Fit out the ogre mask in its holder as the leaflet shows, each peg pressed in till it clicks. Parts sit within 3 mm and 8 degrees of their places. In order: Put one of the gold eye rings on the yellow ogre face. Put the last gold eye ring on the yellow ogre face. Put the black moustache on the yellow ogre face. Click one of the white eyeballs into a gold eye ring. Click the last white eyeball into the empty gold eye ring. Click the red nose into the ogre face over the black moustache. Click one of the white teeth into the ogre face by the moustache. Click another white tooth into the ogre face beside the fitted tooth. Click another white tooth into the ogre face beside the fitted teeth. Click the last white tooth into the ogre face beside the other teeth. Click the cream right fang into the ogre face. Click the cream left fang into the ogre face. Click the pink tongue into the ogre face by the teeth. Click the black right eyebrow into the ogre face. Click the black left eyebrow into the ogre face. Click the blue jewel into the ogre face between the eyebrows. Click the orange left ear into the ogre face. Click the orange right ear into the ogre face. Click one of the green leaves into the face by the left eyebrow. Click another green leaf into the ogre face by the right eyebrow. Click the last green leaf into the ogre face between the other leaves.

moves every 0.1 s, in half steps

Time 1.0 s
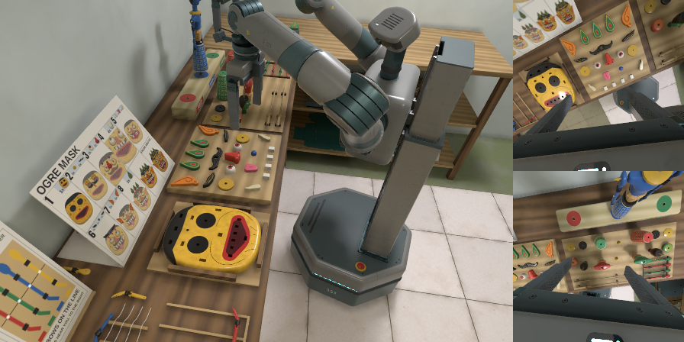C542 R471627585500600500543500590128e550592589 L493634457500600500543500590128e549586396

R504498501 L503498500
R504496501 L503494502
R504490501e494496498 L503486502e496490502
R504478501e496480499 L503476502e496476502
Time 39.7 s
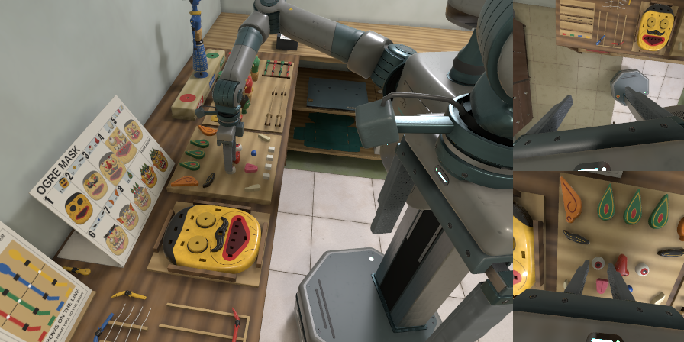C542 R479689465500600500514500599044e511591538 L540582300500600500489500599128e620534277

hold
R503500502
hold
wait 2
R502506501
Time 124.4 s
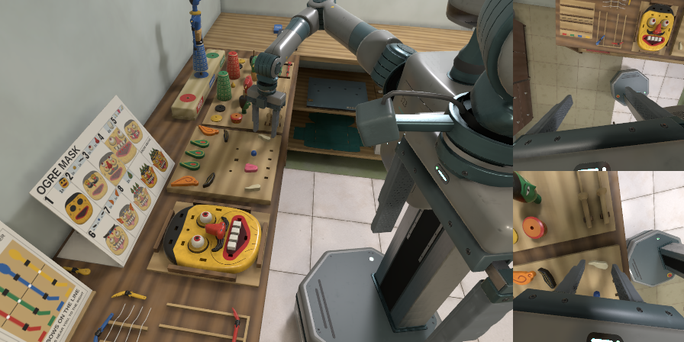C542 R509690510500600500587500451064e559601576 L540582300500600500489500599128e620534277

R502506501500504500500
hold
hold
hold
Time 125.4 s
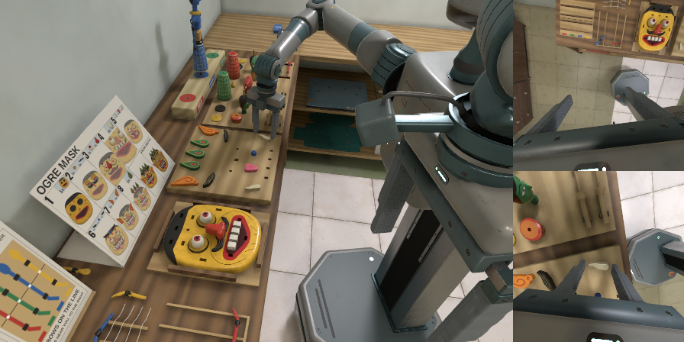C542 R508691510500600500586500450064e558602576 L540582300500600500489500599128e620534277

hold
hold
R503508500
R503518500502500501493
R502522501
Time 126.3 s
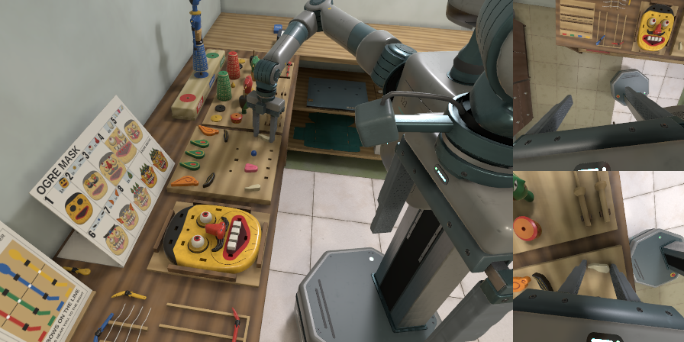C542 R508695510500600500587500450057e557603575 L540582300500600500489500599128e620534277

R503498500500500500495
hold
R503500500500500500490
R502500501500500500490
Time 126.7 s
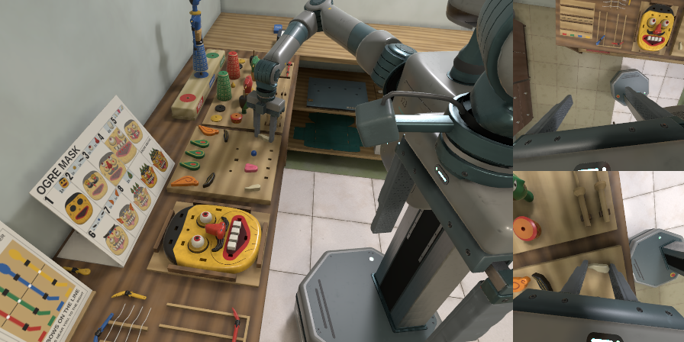C542 R508695510500600500587500450051e557603575 L540582300500600500489500599128e620534277

R503500500500500500490
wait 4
R502488501
R501474498
R497454488
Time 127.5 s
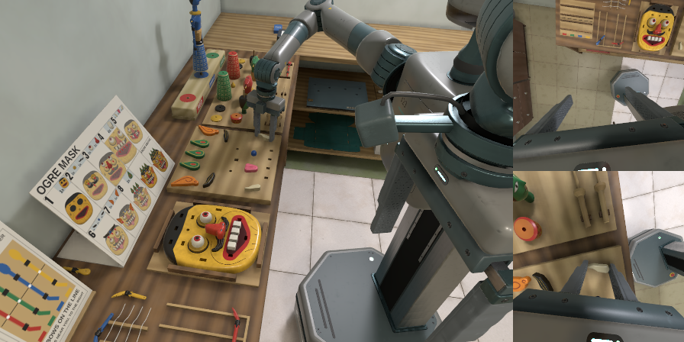C542 R509694510500600500587500450051e557602575 L540582300500600500489500599128e620534277

R495442471
R488438440e444462474
R480442411
R474454386
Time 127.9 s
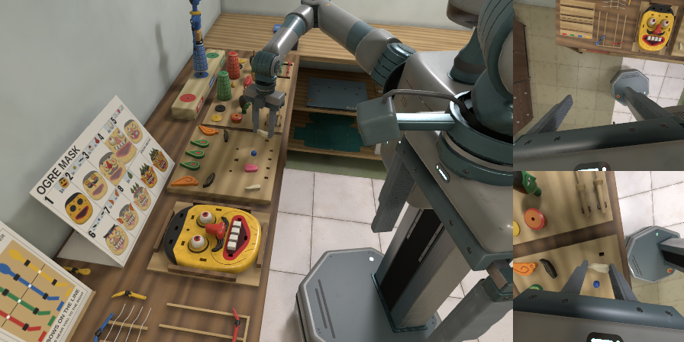C542 R507684502500600500586500450051e550597572 L540582300500600500489500599128e620534277

R472468372
R472482367e369462404
R471492364e372468394
R471496364e382470388
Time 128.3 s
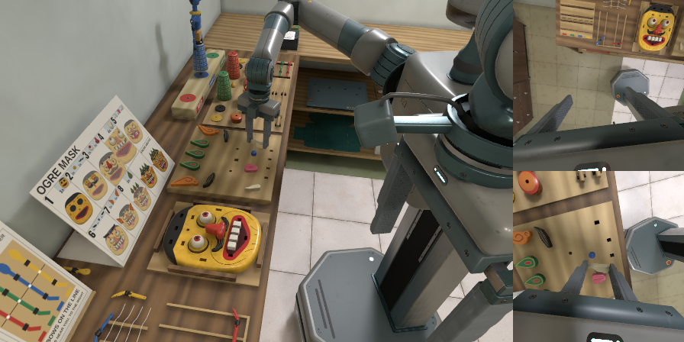C542 R502680482501600501586500450051e528590556 L540582300500600500489500599128e620534277

R471498364
R470498366
R470498366
R470500366e418492374
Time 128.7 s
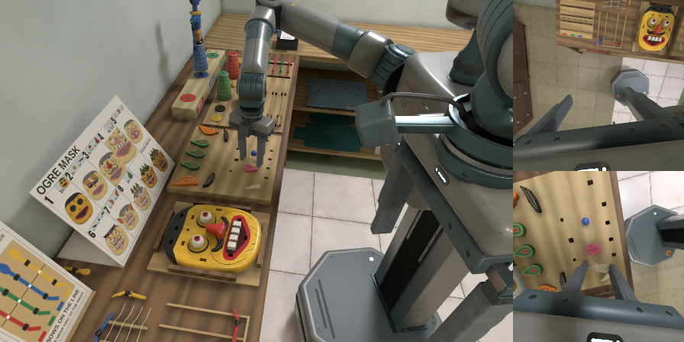C542 R496680456501600501586500450051e510587535 L540582300500600500489500599128e620534277

R470498366
R471498364
R472498367
R472504372
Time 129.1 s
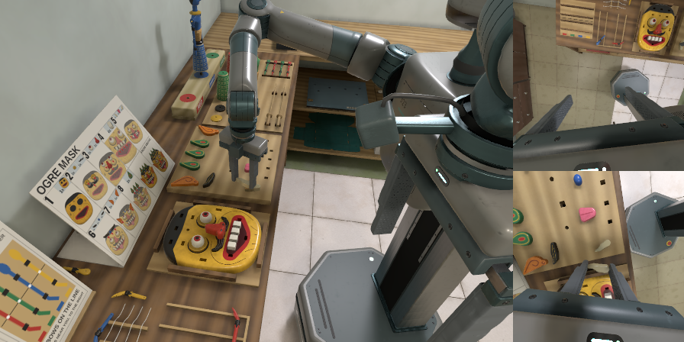C542 R491680432501600501586500450051e498587512 L540582299500600500489500599128e620534277

R475512382
R479526406e472520405
R486534433
R491536465
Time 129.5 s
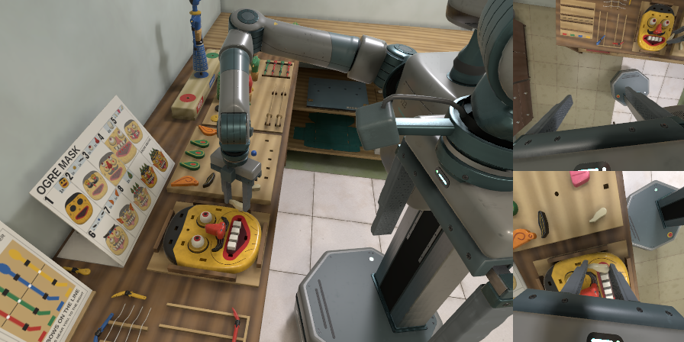C542 R487684414501600501587500450051e493590494 L540582299500600500489500599128e620534277

R497528488
R500518500
hold
hold
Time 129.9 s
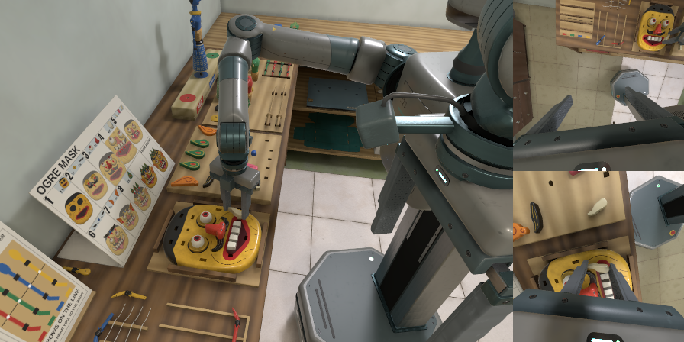C542 R487688412500600500586500450051e492593492 L540582300500600500489500599128e620534277

hold
hold
hold
R502498504
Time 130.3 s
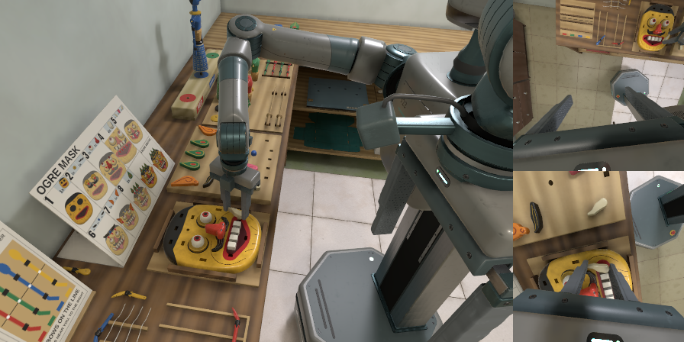C542 R487688412500600500587500450051e492593492 L540582299500600500489500599128e620534277

hold
R502498504
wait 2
R502502501
R500504503
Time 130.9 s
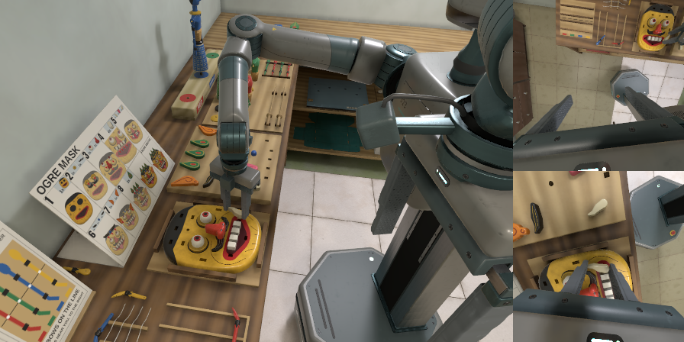C542 R487688412500600500587500450051e492593493 L540582299500600500489500599128e620534277

R502508501
R502510501
hold
hold
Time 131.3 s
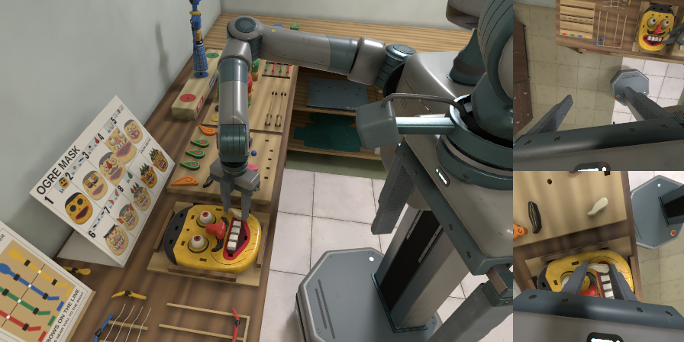C542 R487690412500600500587500450051e492594492 L540582299500600500489500599128e620534277

hold
hold
R502504504
R502508504500498500500
R502508504
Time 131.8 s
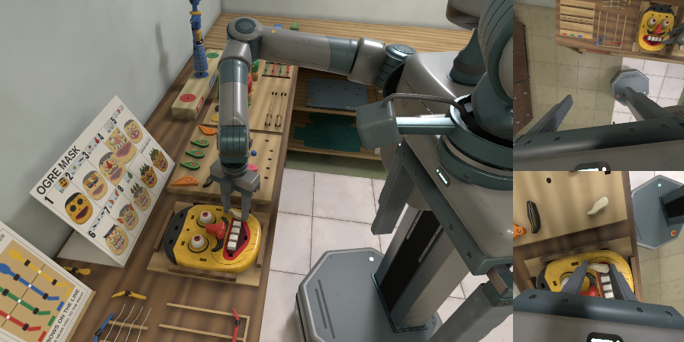C542 R487691412500600500587500450051e492594492 L540582299500600500489500599128e620534277

R502506501500500500510
R503502502502500501506
hold
hold
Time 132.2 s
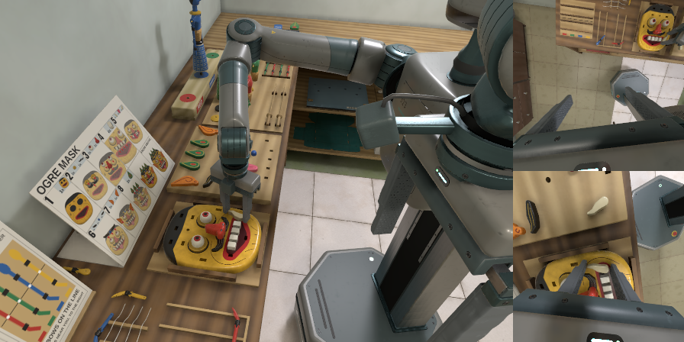C542 R487692412500600501587500450057e492595492 L540582299500600500489500599128e620534277

hold
R500488503
R500478503
R500476503
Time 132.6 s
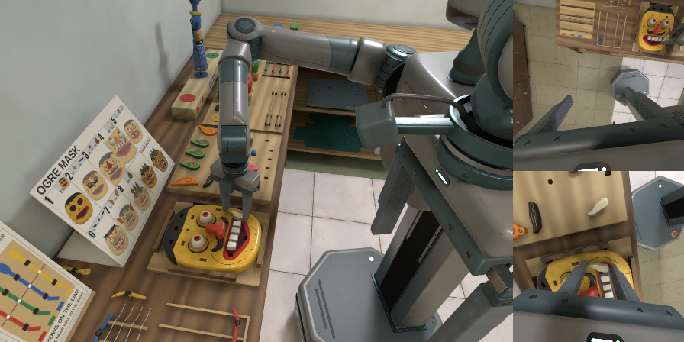C542 R487690412500600501587500450057e492594492 L540582299500600500489500599128e620534277

R503482500
R512490491
R519496482
R518498483
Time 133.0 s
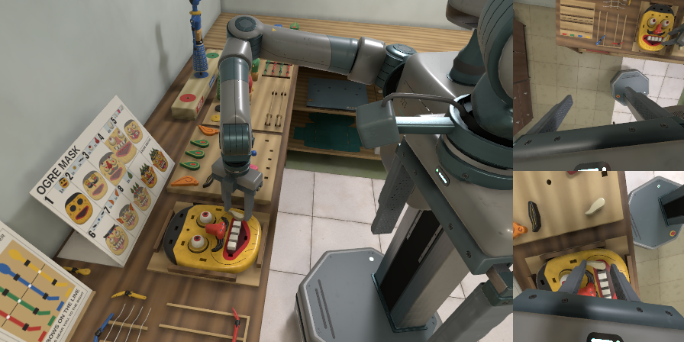C542 R488688410500600501587500450057e492593491 L540582299500600500489500599128e620534277

hold
hold
R503498502498500499460
R503498502498500499460
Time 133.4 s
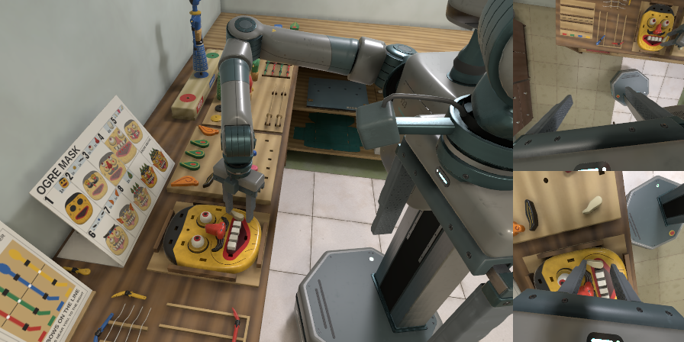C542 R489688410500600501587500450057e492593490 L540582299500600500489500599128e620534277

R502500501500500500460
hold
hold
R500498503499500502473
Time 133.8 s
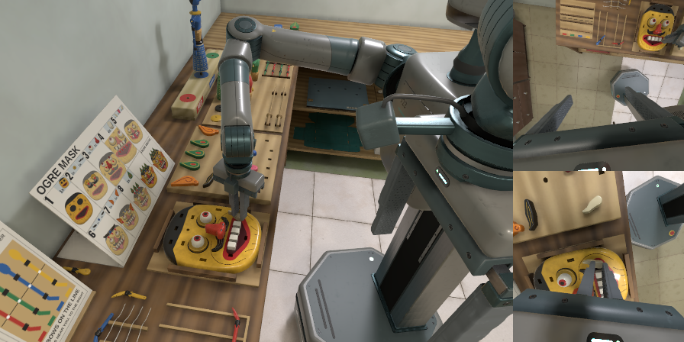C542 R489688410500600501587500450016e492593490 L540582299500600500489500599128e620534277

hold
hold
R503498502
R503504502
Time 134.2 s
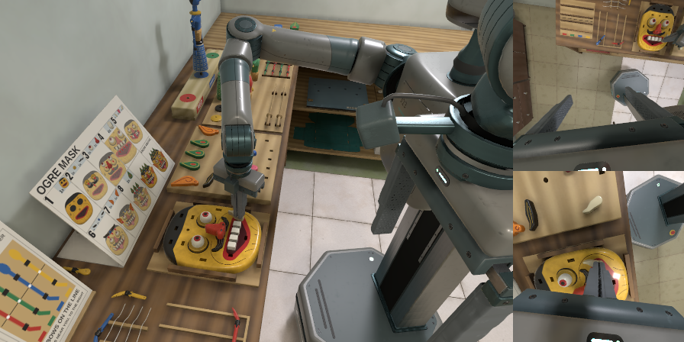C542 R489688410500600500587500450003e492593490 L540582299500600500489500599128e620534277

R503510502
R505524504
R504532505
R505534506
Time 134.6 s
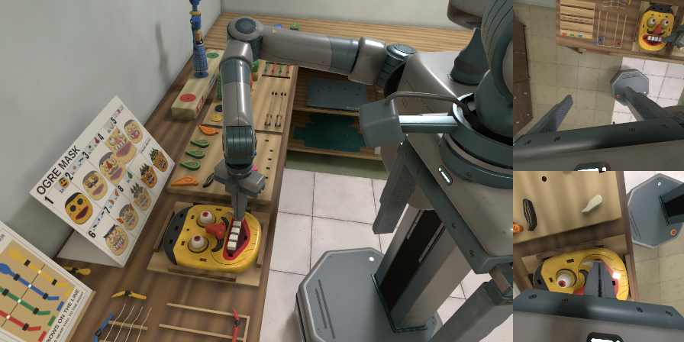C542 R489689410499600500587501450003e492594490 L541582300500600500489500599128e620534277

R505534506
hold
hold
hold
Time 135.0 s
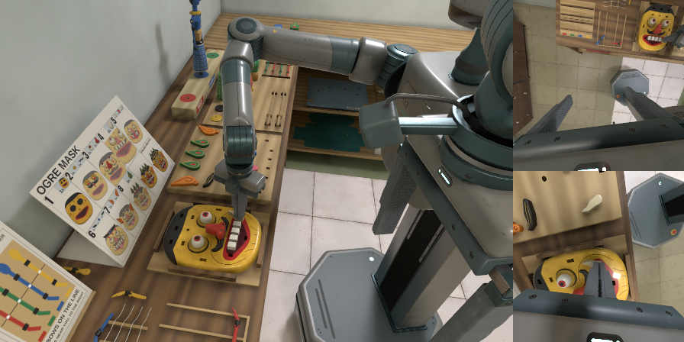C542 R489689410499600500587501450003e492594490 L541582299500600500489500599128e620534277

R506504512501486498500
R508478522501472498518e505480516
R516466545501462498500e511472539
R521460564500460500540e517466563
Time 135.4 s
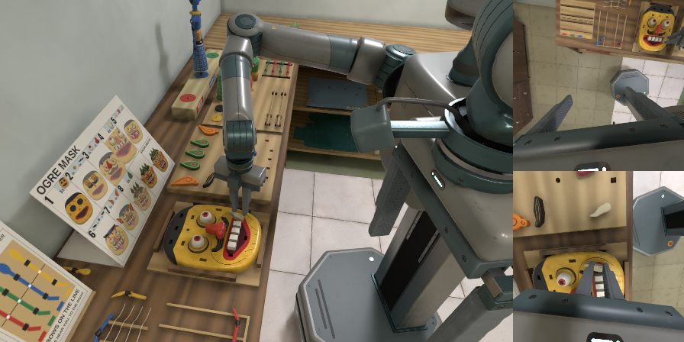C542 R490686414499600500594501465035e492592493 L539582299500600500489500599128e620534277

R531472590500460500534
R535488605500458500514
R532504609501458498500
R530516602501458498500
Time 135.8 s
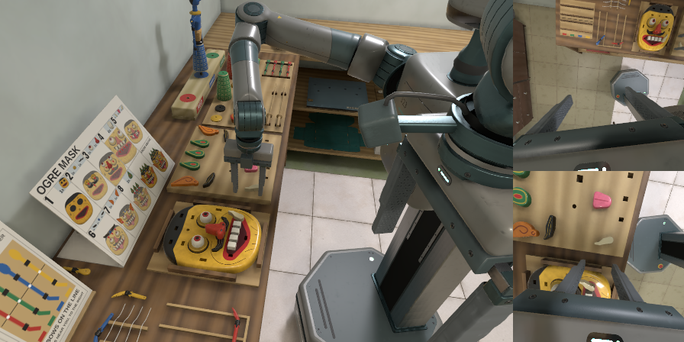C542 R495685431499600500599501489064e497589510 L540582300500600500489500599128e620534277

R526526584501458498500
R523530566501458498500
R517530541501460498500e511514529
R508524522500462500500
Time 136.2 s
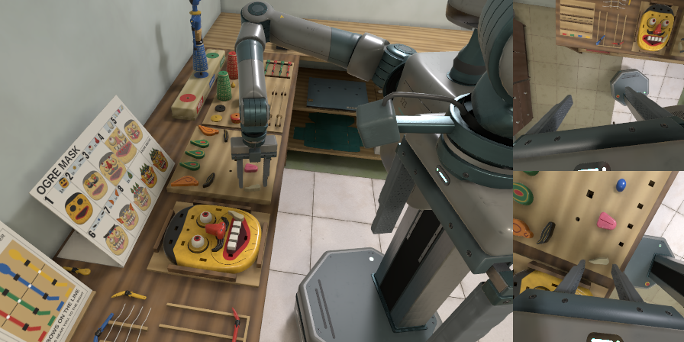C542 R498689441500600500599500511064e501592521 L540582300500600500489500599128e620534277

R503514510500474500500
R502506504500486500500
hold
hold
hold
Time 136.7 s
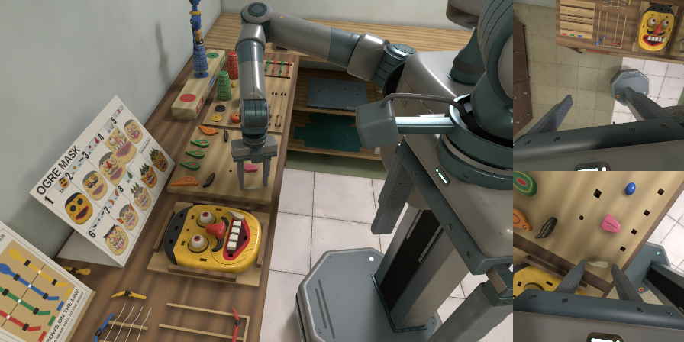C542 R499691442500600500597500523064e501593522 L540582300500600500489500599128e620534277

R500510503
R500518503500500500493
R500524503
R502520501
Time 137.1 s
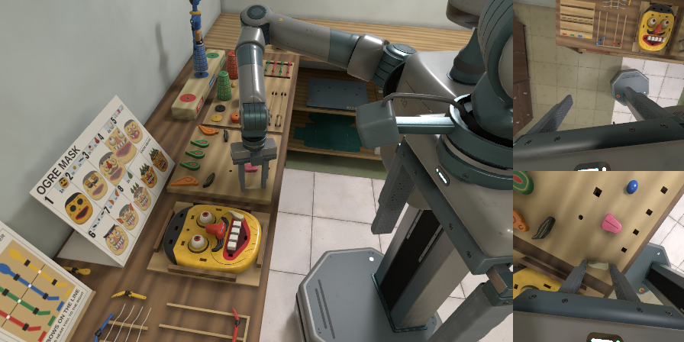C542 R499694443500600500597500523057e501595521 L540582299500600500489500599128e620534277

hold
hold
R502500501
R502500501500500500495
hold
